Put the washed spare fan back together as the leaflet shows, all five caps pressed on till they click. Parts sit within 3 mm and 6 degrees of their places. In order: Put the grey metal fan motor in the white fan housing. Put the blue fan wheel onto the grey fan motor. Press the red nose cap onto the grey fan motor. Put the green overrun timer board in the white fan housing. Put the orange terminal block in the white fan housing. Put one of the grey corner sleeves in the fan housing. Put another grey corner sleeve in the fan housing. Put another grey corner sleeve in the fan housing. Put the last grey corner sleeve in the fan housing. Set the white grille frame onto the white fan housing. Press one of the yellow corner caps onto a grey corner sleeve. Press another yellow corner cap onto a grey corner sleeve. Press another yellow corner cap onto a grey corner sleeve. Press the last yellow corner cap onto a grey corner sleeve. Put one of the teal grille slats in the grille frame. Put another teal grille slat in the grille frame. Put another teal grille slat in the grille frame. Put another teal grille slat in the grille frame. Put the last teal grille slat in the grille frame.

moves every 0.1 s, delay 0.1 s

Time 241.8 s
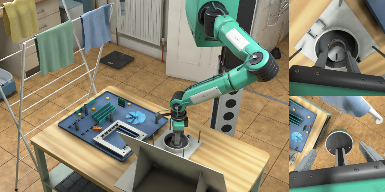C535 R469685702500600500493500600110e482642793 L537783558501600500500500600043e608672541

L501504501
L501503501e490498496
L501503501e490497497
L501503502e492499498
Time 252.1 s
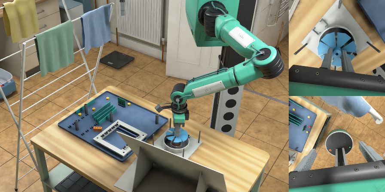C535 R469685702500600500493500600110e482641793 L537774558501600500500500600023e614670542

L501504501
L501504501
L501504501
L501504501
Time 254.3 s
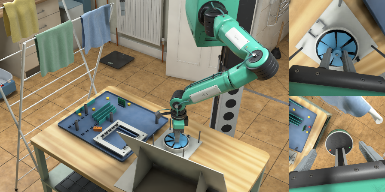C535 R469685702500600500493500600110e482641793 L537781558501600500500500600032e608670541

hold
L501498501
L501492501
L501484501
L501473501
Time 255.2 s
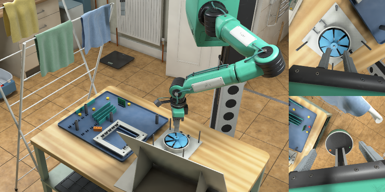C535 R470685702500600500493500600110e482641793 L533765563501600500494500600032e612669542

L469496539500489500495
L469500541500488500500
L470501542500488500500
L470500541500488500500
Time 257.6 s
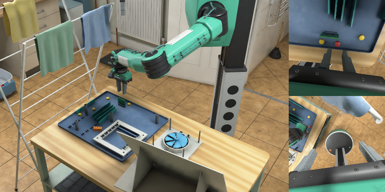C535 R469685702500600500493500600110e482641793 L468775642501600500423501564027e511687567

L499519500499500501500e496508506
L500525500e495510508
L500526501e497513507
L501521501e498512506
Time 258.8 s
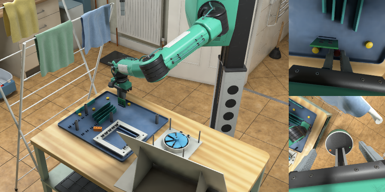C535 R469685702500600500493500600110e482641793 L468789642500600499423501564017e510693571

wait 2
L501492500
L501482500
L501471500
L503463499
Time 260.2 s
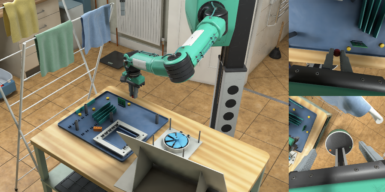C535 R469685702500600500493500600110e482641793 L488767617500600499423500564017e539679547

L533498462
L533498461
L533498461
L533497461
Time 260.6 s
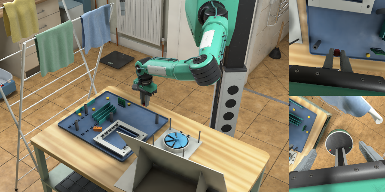C535 R469685702500600500493500600110e482641793 L503767599500600499423500564017e563676539

L532497461
L532498462
L533498462
L533497461
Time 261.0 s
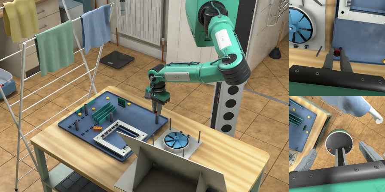C535 R469685702500600500493500600110e482641793 L518766581500600499423501564017e589672537

L532497461e552493506
L532498461e549496509
L531499463
L528500468
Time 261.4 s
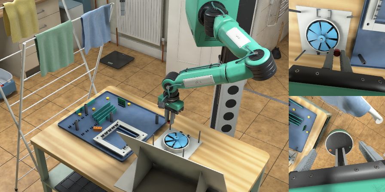C535 R469685702500600500493500600110e482641793 L532765564500600500423500564017e612669542

L518505479
L509510490
L503507497
hold
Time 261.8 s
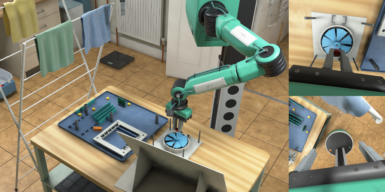C535 R469685702500600500493500600110e482642793 L537769558501600499423501564017e616668543

hold
hold
hold
L501499501
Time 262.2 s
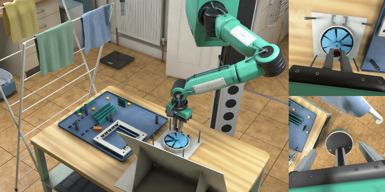C535 R469685702500600500493500600110e482641793 L537768558500600499423501564017e616668543

hold
L501501501
L502502502
L502503502
L501503501
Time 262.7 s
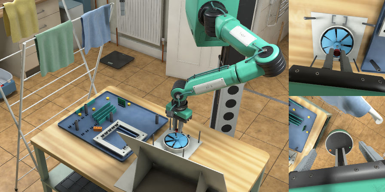C535 R469685702500600500493500600110e482641793 L537769558501600499423501564017e616668543

L501504501
L501504501
L501504501
L500503501
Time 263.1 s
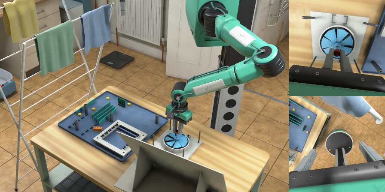C535 R469685702500600500493500600110e482641793 L537772558501600499423501564017e614668543

L500503501
L501504501
L501504501
L501504501
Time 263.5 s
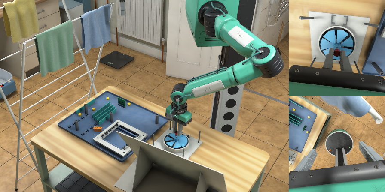C535 R469685702500600500493500600110e482641793 L537774558501600499423501564017e613668542

L501503501
L501503501
L501504501
L501504501
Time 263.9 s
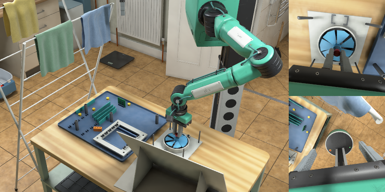C535 R469685702500600500493500600110e482641793 L537776558500600499423501564017e611668542

L501504501
L501503501
L501501501
L501500501
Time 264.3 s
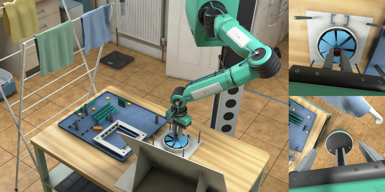C535 R469685702500600500493500600110e482641793 L537778558501600499423501564017e610668541

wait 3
L501501501
L501503501
L501504501
L501506501
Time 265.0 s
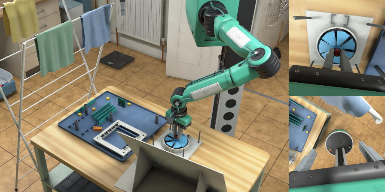C535 R469685702500600500493500600110e482641793 L537778558500600499423501564017e609668541

L501499501
hold
hold
hold
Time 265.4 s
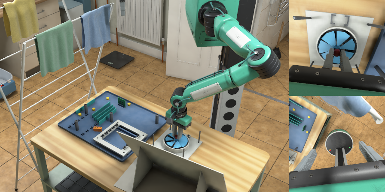C535 R469685702500600500493500600110e482642793 L537779558501600499423501564017e609668541

hold
hold
L501499501500500500510
L501499501501500500509
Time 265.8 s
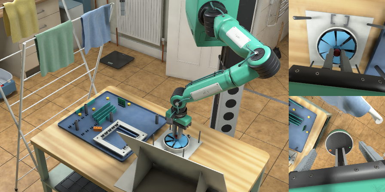C535 R469685702500600500493500600110e482641793 L537779558501600499423501564017e609668541

hold
L501499501
L501498501
L501492501
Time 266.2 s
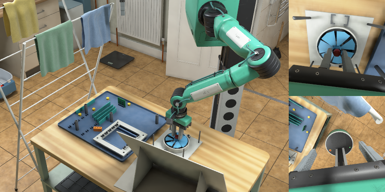C535 R469685702500600500493500600110e482641793 L537778558501600500423500564026e610668541

L501483502
L500472503499500500500
L496464506499501500500
L485472518500509500500
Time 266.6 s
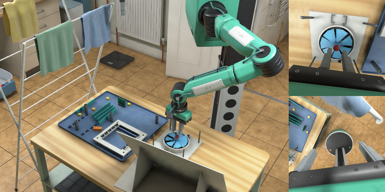C535 R469685702500600500493500600110e482641793 L536767559500600499424501565026e615667543

L473487531500519500500
L466497538500523500500
L466501539500523500489
L466501539500523500500
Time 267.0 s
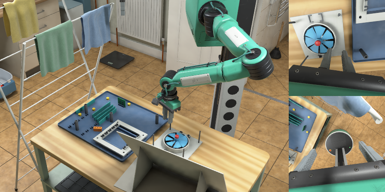C535 R469686702500600500493500600110e482642793 L522765574500600499448501585018e598670538

L467500539500523500500
L468500539500522500500
L467500539500522500500
L466501539501522500500e440508506
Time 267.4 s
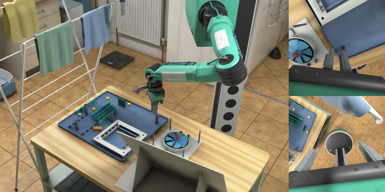C535 R469685702500600500493500600110e482641793 L507765590501600499480501598015e573676537

L466501539500522500500
L466500539500522501500
L468501539500522501500
L467500538500522500500
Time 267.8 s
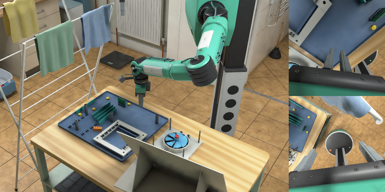C535 R469685702500600500493500600110e482641793 L491766607501600499514501599015e548679543

L467500538500522500500e447502523
L467500539500522501500
L467501538500522501500
L471508534500520500500
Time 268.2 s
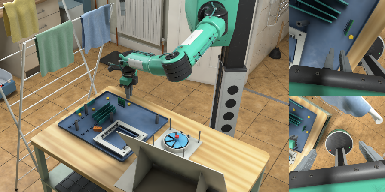C535 R469685702500600500493500600110e482641793 L475767624501600499546500589015e526680554

L477515528500516500500
L486517517501509501500
L496516506501503501500
L501509501
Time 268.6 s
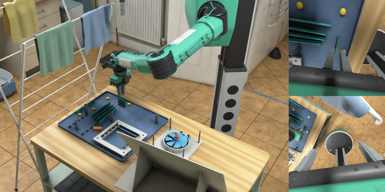C535 R469685702500600500493500600110e482641793 L468775632501600500560500580015e517685561

L502502500
hold
hold
hold
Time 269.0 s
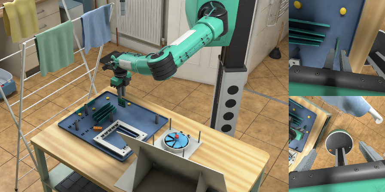C535 R469685702500600500493500600110e482641793 L468775632500600500560500580015e517685561

hold
L501505500
L501510501499500500500
L501512501
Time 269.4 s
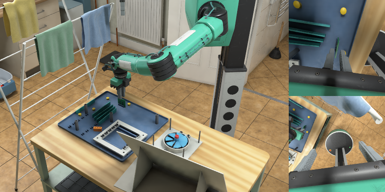C535 R469685702500600500493500600110e482641793 L468778631501600499560500580015e517686562

L500511501
L501510501
L501507501e497502503
L501503501e497500503
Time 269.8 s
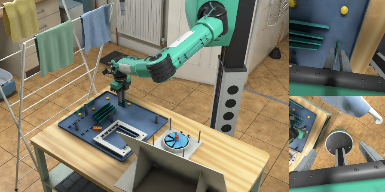C535 R469685702500600500493500600110e482641793 L468783631501600499560500580015e516688563

Le498500502
hold
L501499500500500500485
hold
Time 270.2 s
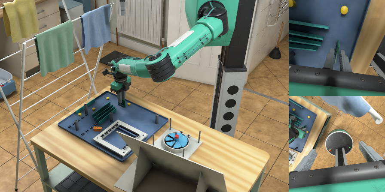C535 R469685702500600500493500600110e482641793 L468783632501600499560500580014e516688563

hold
L501499501
hold
hold
L501491501
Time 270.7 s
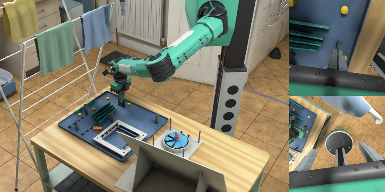C535 R469685702500600500493500600110e482641793 L468783631501600499560500580002e516688563

L501482501
L501471500
L503462499
L510459494e510481489
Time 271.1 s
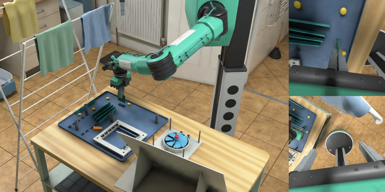C535 R469685702500600500493500600110e482641793 L469771631500600499560500580002e518683560

L519464487e518482484
L530478478e529488478
L539492472500499500500e538494475
L543498470e544496474
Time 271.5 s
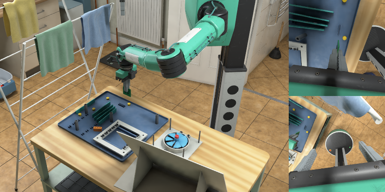C535 R469685702500600500493500600110e482641793 L481761622500600499559500581002e531677551

L543498469
L542497470
L542498471
L542498470
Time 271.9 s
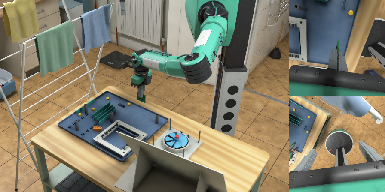C535 R469685702500600500493500600110e482641793 L499760609500600500559500581002e555676541

L542497470
L542497470500499500500
L542498470
L542498470
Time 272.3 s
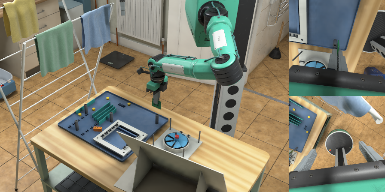C535 R469685702500600500493500600110e482641793 L518760595500600500558500581002e583673537

L542497470
L542497471e566492510
L541498470e564492516
L539499472e558491519
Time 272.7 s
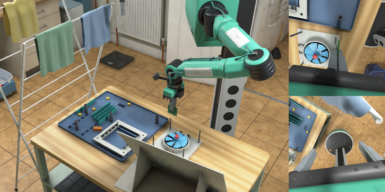C535 R469685702500600500493500600110e482641793 L537759581500600500558500581002e613669542

L536500475
L524505483499499500500
L512510492
L504507498
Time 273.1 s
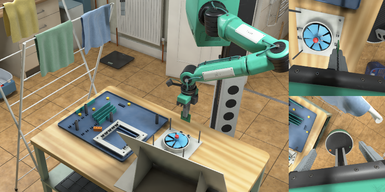C535 R469685702500600500493500600110e482641793 L548761573500600499558500582002e627666548

hold
hold
hold
hold
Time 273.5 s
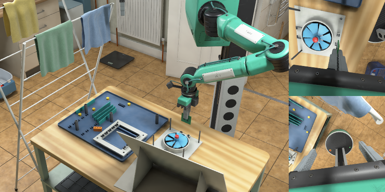C535 R469685702500600500493500600110e482641793 L548762573500600499558500582002e627666548

hold
L500508501
L500517501
L500525501e482507492
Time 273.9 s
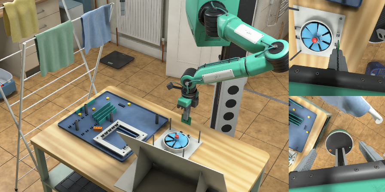C535 R469685702500600500493500600110e482641793 L548766573500600499558500582002e624666547

L501529501500500499500
L501524502
L501516502
L501508501
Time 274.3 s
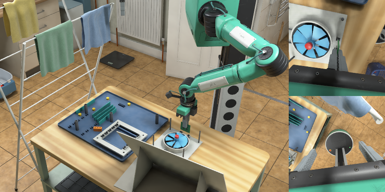C535 R469685702500600500493500600110e482641793 L548777573501600499558500582002e616668543

hold
hold
hold
hold
hold
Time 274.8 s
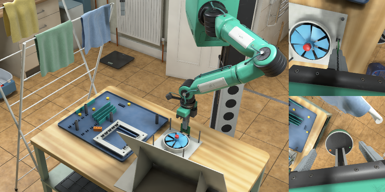C535 R469685702500600500493500600110e482641793 L548778573501600499558500582002e616668543

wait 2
L501501501
L501503501
L501504501
L501504501
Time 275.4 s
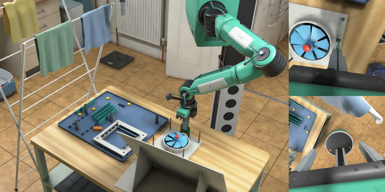C535 R469685702500600500493500600110e482641793 L548779573501600499558500582002e614668543

L501503501
L501503501
L501504502e491498497
L501504502e490498497
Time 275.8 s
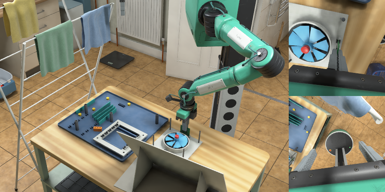C535 R469685702500600500493500600110e482642793 L548781573501600499558500582002e612668542

L501504501e493498497
L501503501
L501501501
L501499501
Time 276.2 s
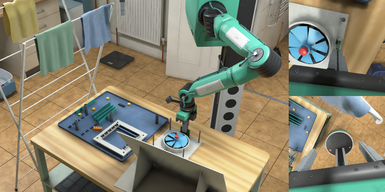C535 R469685702500600500493500600110e482641793 L548783573501600499558500582002e610668541

R501499501
hold
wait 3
L501499501500500500510
L501499501500500500509
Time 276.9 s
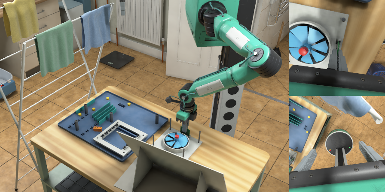C535 R469685702500600500493500600110e482641793 L548783573501600499558500582005e610668541

hold
hold
L501498501
L501491501
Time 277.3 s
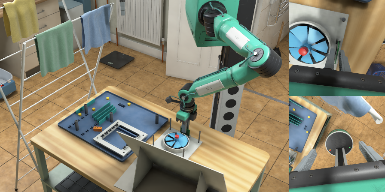C535 R469685702500600500493500600110e482641793 L548782573501600499558500582011e610668541

L501481501
L501469501
L498461501500501501500
L484466502500505501500e505502503
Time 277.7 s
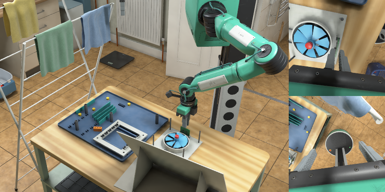C535 R469685702500600500493500600110e482641793 L547770573501600499558500581011e619664545

L467477503500510500500
L454489504500513499500
L449498505500513500540
L448501506500514500540
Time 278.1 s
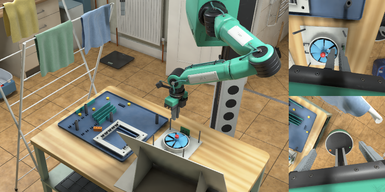C535 R469685702500600500493500600110e482641793 L529765574501600500571500570016e604669540

L450500506500514500536
L450499506499514501500
L450500506499514501500
L449501506500514500500
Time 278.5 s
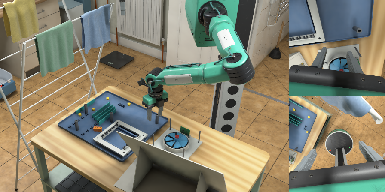C535 R469685702500600500493500600110e482641793 L506765576501600499585499553052e581674537

L448501505500514501500e449505503
L449500505500514501500e450505507
L449499505500514501500e452505509
L450501506500514500500
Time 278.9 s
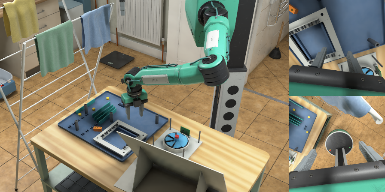C535 R469685702500600500493500600110e482641793 L482766578501600500594499533052e559676540

L450500506499514500500
L450500506499514501500
L449500505500514501500
L449501505500514501500e455504522
